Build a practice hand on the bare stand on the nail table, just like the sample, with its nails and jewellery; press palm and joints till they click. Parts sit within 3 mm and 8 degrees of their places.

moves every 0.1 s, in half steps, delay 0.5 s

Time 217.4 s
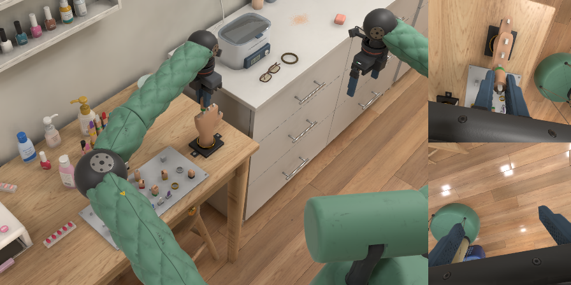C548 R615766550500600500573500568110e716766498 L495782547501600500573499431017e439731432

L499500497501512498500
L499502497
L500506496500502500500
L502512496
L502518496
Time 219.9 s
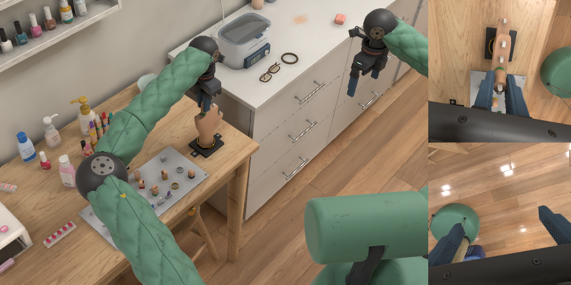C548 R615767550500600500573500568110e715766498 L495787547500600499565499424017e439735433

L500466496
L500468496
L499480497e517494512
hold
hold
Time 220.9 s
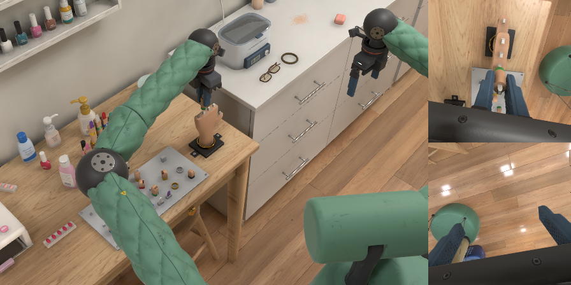C548 R615766550500600500573500568110e716766498 L495781547500600499565499424017e440731433

L501520498
L502520496
L500510496
hold
L499502497
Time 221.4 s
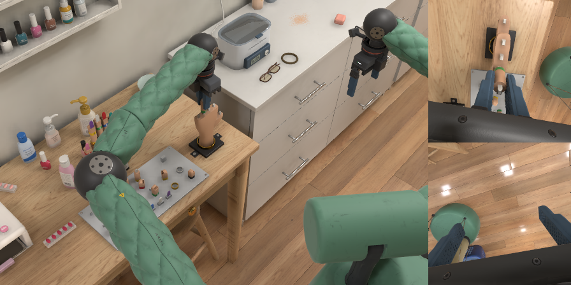C548 R615766550500600500573500568110e716766498 L495785547501600500565500424017e439733432

L499498497
L500496496
hold
hold
L500508496
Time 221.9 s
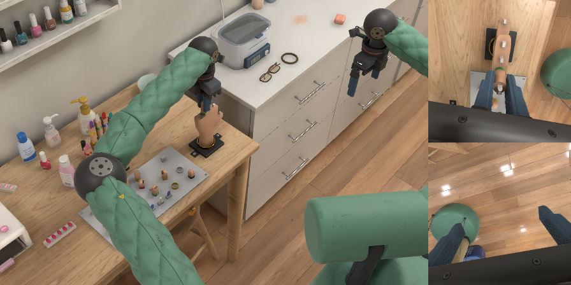C548 R615766550500600500573500568110e716766498 L495787547501600501565500424017e439735433

L500516496
L500518496
hold
L501510498e514506513
L501502498
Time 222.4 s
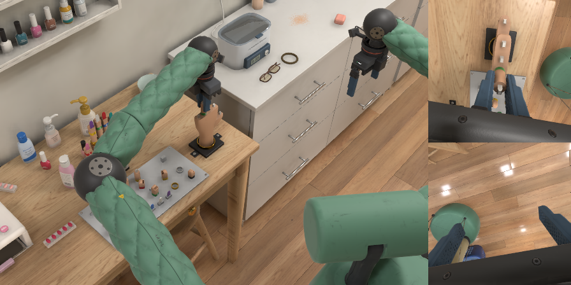C548 R615766550500600500573500568110e715766498 L495787547501600501565500424017e438735433

L500500496
L500500496
hold
hold
L500486496
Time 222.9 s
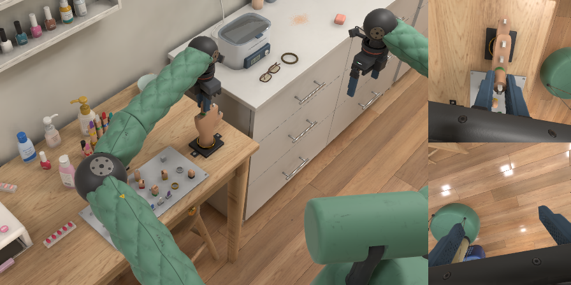C548 R615766550500600500573500568110e715766498 L495787547501600500565500424017e439735433

L499474497
L499464497
L502470496
L502480496
hold
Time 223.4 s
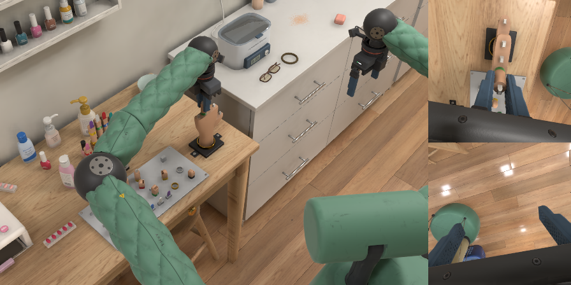C548 R615766550500600500573500568110e715766498 L495787547501600500565500424017e439734433

hold
hold
L499506497
L500516496
L500522496
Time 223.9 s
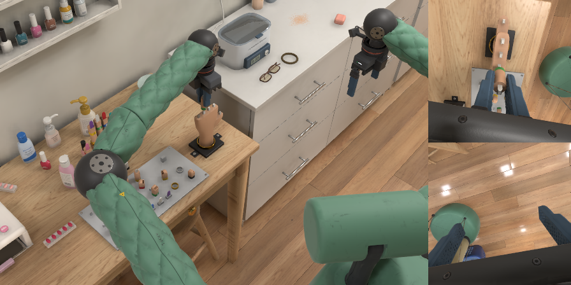C548 R615766550500600500573500568110e716766498 L495781547501600500565500424017e439732432

L499520497
L499520497e509516510
L500518496e509514510
L500510496e510510511
L500508496
L499502497
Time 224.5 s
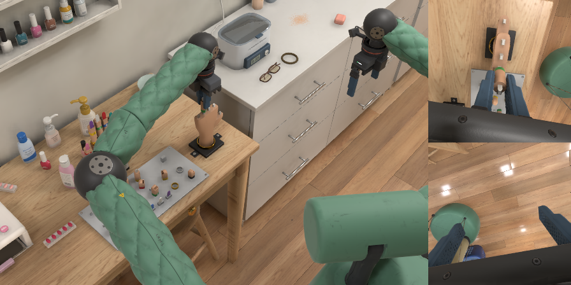C548 R615766550500600500573500568110e716766498 L495785547501600500565500424017e439734433

L499496497
hold
L500496496
hold
hold
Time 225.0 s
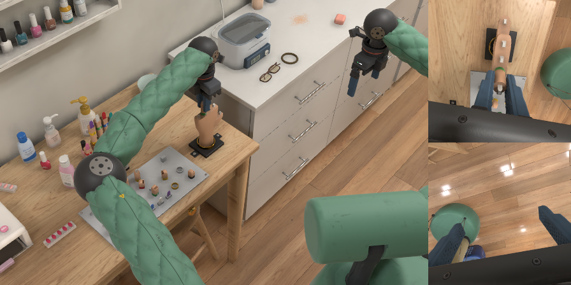C548 R615766550500600500573500568110e716766498 L495787547501600501565500424017e439734433

L500506496
L500516496
L500518496
hold
L499510497
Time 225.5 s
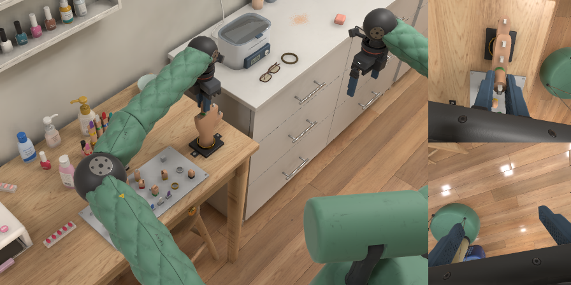C548 R615766550500600500573500568110e715766498 L495787547501600500565500424017e439734432

L499502497
L500500496
hold
hold
hold
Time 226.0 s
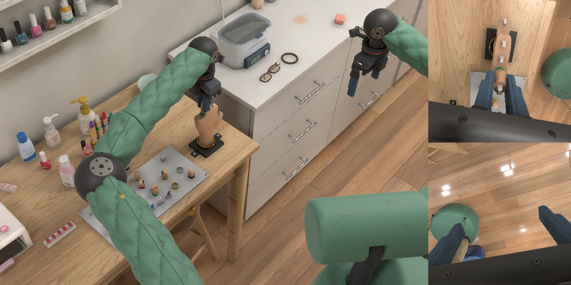C548 R615766550500600500573500568110e715766498 L495787547501600501565500424017e439735433

L500486496
L500474496
L500464496
L500468496e516490509
L502480496e517492512
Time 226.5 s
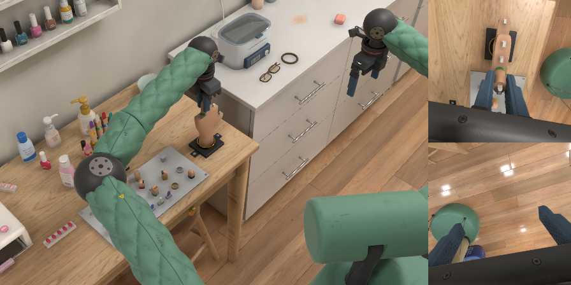C548 R615766550500600500573500568110e715766498 L495787547501600500565500424017e439735433

L501492498e514504513
Le512510512
hold
L499492497
L498476495
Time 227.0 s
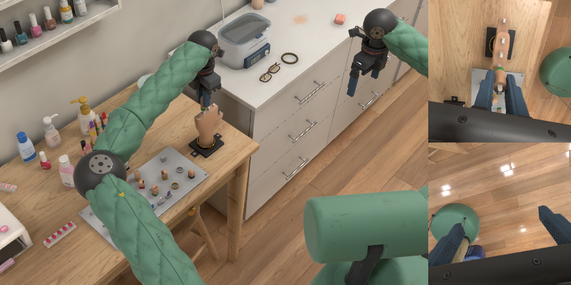C548 R615766550500600500573500568110e716766498 L495781547501600500565500424017e439731432

L492464492
L467480477
L438510458e457514468
L420542448e442528457
L420556448e444536458
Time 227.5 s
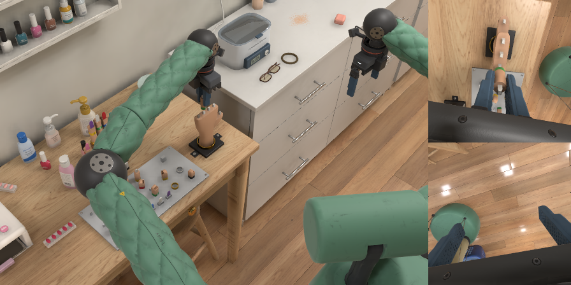C548 R615766550500600500573500568110e715766498 L495780547501600500565500424017e440731432

L428564451e450542460
L426566450e450542459
L428564451e453542458
L424566449e454546456
L429572452e459546458
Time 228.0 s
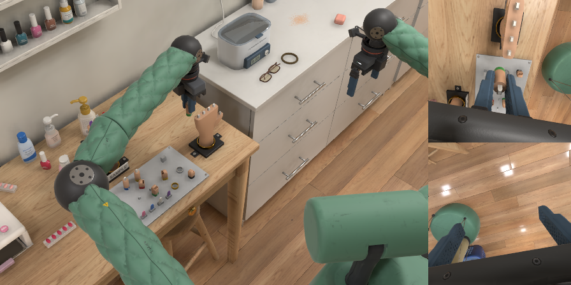C548 R615766550500600500573500568110e716766498 L480785538501600501565500424017e427733422

L438576458e467548466
L454578467e477546477
L470574478e487548490
L483560488e496540500
L493538495e503524508
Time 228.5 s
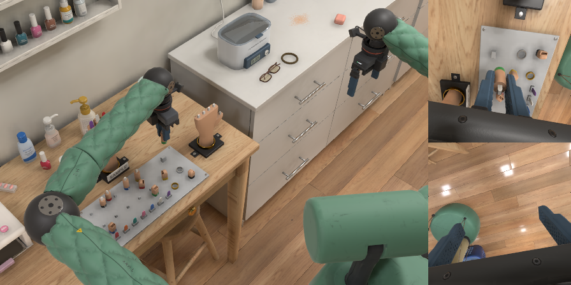C548 R615766550500600500573500568110e716766498 L461803525501600500565500424017e413743407

L499514497
hold
L501496498
hold
hold
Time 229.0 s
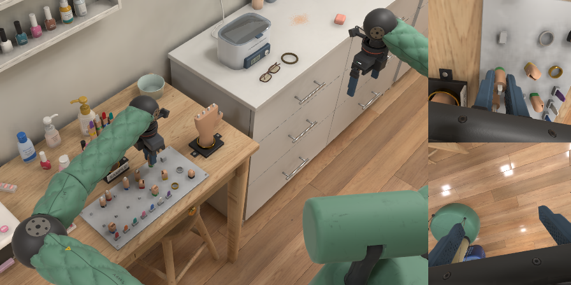C548 R615766550500600500573500568110e716767498 L453821521501600500565500424017e408751402

L499502497
L499506497
L500508496
L502508496
L501508498
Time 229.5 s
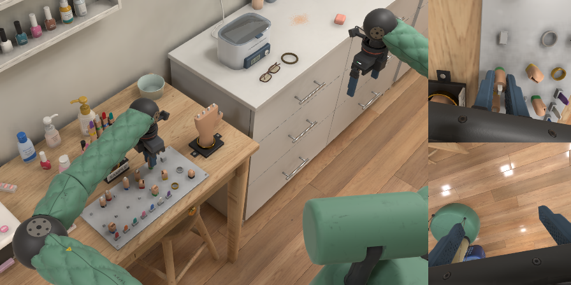C548 R615766550500600500573500568110e716767498 L453822521501600500565500424017e408752402

L501506498
hold
L499496497
hold
hold
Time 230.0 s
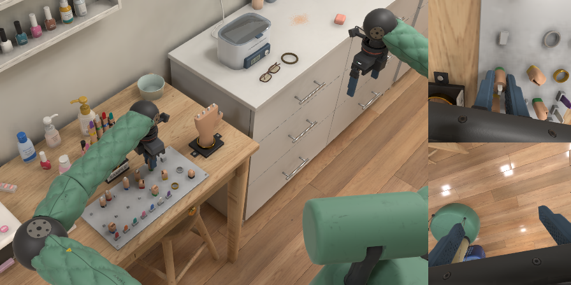C548 R615766550500600500573500568110e716767498 L453824521501600500565500424017e408753402

hold
hold
hold
L501498498502500501514
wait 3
L499494497
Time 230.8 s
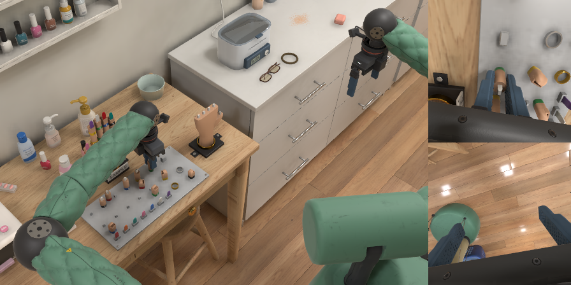C548 R615766550500600500573500568110e716767498 L453825521501600500565500424017e408754402

L500482496
L500468496500498500503
L501454498500492500500
L501450498500486500500
L501458498500486500500
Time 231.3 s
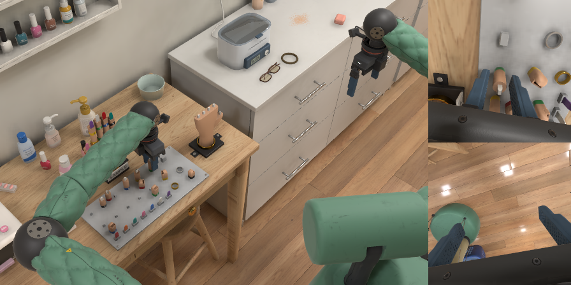C548 R615766550500600500573500568110e716767498 L453825521500600501565500424031e408754402

L499472497500490500500
L499486497500494500500
L499494497
hold
hold
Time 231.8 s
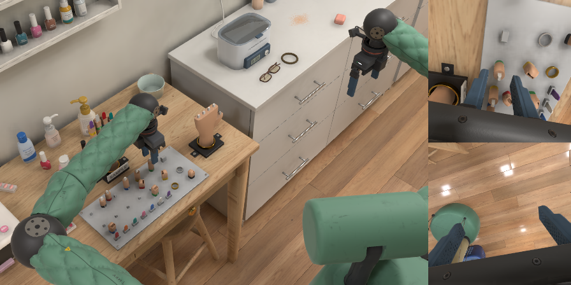C548 R615766550500600500573500568110e716767498 L453816521500600501570500429034e408750402

L501510498500502500497e508504512
L501524498
L499538497500504500500
L499544497500504500500
L499536497500504500500
L501520498
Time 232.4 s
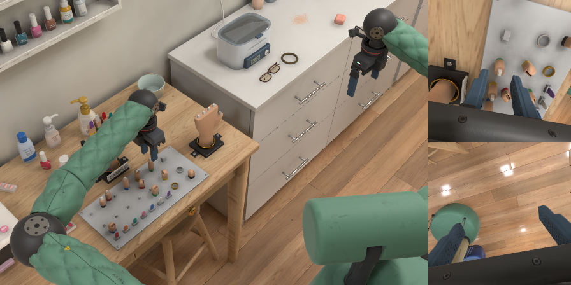C548 R615766550500600500573500568110e716767498 L453814521500600501573500431034e408748402

L501508498502502501500
L501502498
hold
hold
L499496497500500500469
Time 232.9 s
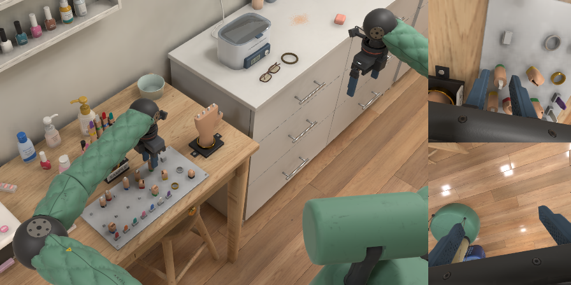C548 R615766550500600500573500568110e715767498 L453823521500600500571500429031e408753402

hold
hold
hold
hold
hold
hold
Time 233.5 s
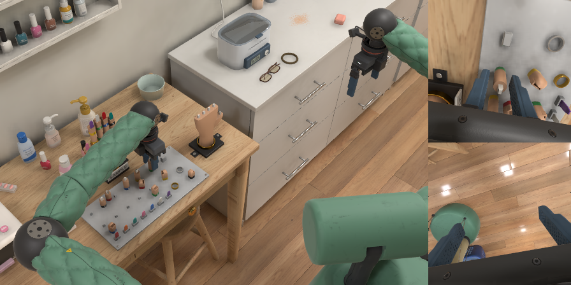C548 R615766550500600500573500568110e715767498 L453824521500600501570500429031e408754402

hold
L501476498
L501450498
L504420500e509466508
L510402502e516450514
L529396515
L550406526500498500500
L566420538
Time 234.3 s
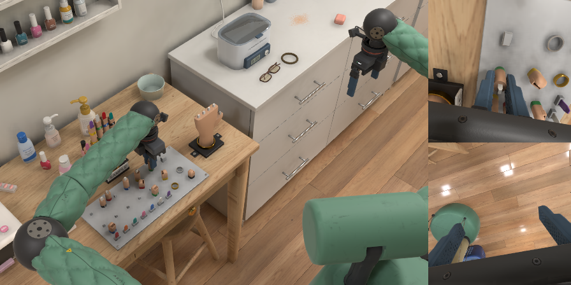C548 R615766550500600500573500568110e715767498 L453823521500600500570500429017e408753402

L576430546500498500500e559470570
L583438549e566470573
L587440551500498500500e572476575
L587442551e576480575
L585448550502498501500e578482571
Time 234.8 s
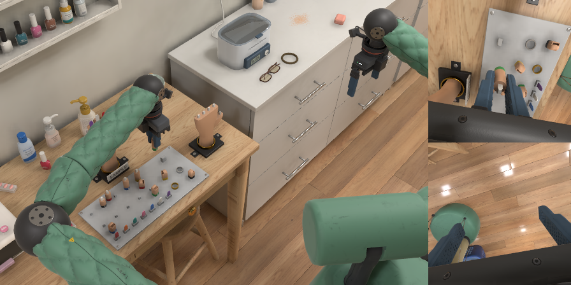C548 R615766550500600500573500568110e716767498 L459800524500600501570501429017e412741406

L580462546502498501500e576488566
L571480542e571498562
L543504526
L518518508
L501516498
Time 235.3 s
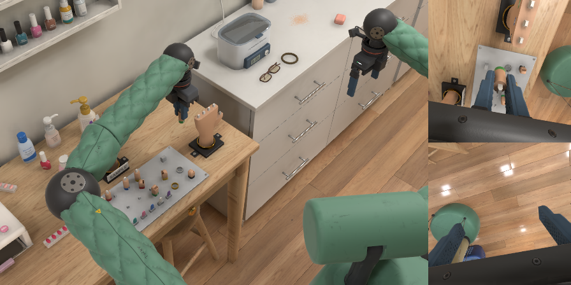C548 R615766550500600500573500568110e715767498 L480784538500600500572500430017e428732422

hold
hold
hold
hold
hold
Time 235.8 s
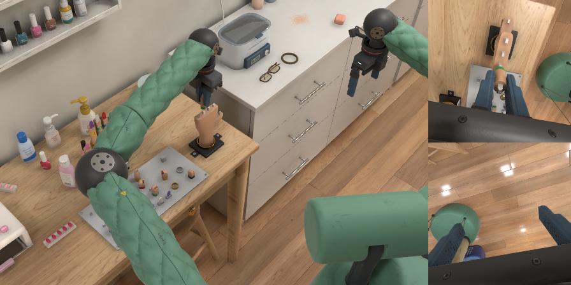C548 R615766550500600500573500568110e715767499 L495782547500600501572501431017e439731432

hold
hold
hold
L500496496
hold
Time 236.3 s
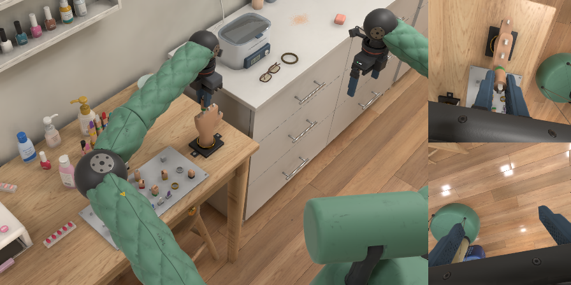C548 R615766550500600500573500568110e715767498 L495782547500600501572501431017e440731432

hold
L499502497500498500500
L499508497
L499516497
L499518497
L502520496
L499522497
L499512497
hold
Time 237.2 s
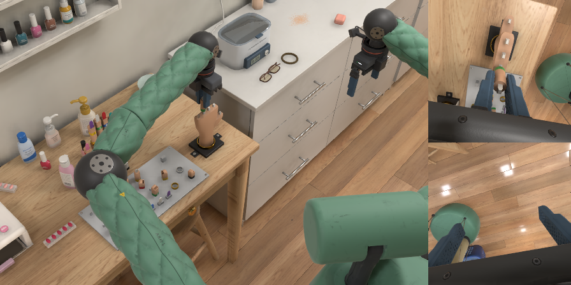C548 R615766550500600500573500568110e715767498 L495784547500600501573501431017e439733432

L499502497
L499496497
L499494497
hold
hold
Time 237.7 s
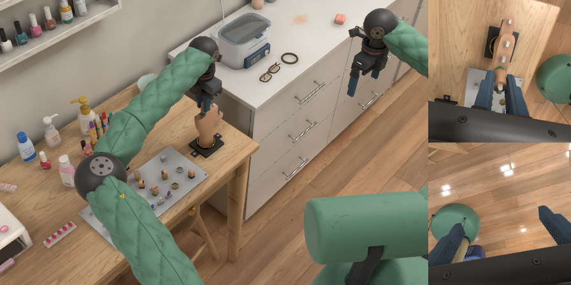C548 R615766550500600500573500568110e715767498 L495787547500600501573501431017e439735433

L500506496
L500516496e509512510
L499518497
L499516497
L499508497
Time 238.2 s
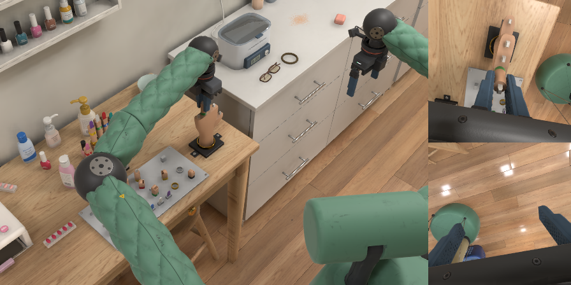C548 R615766550500600500573500568110e715767499 L495787547500600500573500431017e439735433

L499500497
hold
L500498496
hold
hold
